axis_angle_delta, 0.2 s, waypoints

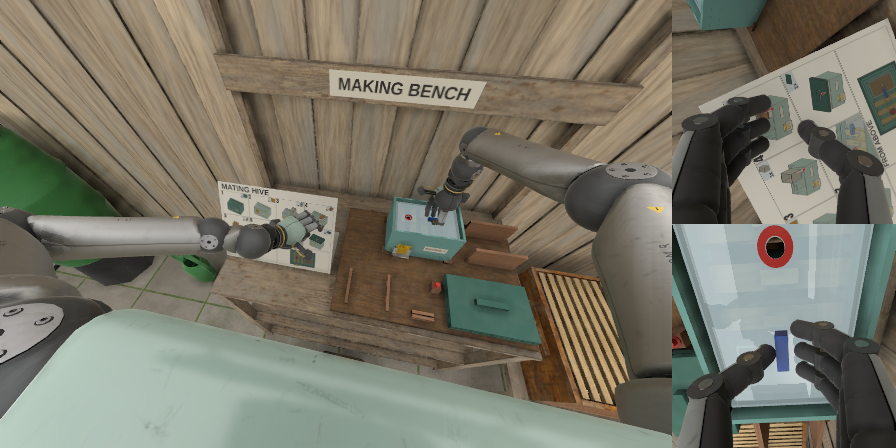R 670 -231 169, 1 2 -100, 100 3 1, 17, tips 0 -17 143, 23 15 145, 0 17 146, -23 18 146. L 496 174 225, 67 -31 -67, -49 49 -72, 25, tips 0 22 145, 23 -21 147, 0 -21 147, -23 -21 147. Base. Head 12 54. Camera 127 16 804, 57 12 -81, 20 -98 0

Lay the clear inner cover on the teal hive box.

right position: 0.0 0.0 0.0; rotation: 0.94 0.13 -0.30 0.1; gripper: 0.8; thumb: 0.0 0.6 -0.1; index: 0.0 -0.3 -0.1; middle: 0.0 -0.3 0.0; ring: 0.0 -0.3 -0.1
left position: 0.0 0.0 0.0; gripper: 6.0; thumb: 0.0 2.4 0.5; index: 0.0 -3.4 0.2; middle: 0.0 -2.5 0.4; ring: 0.0 -3.4 0.2
base: 0.0 0.0 0.0
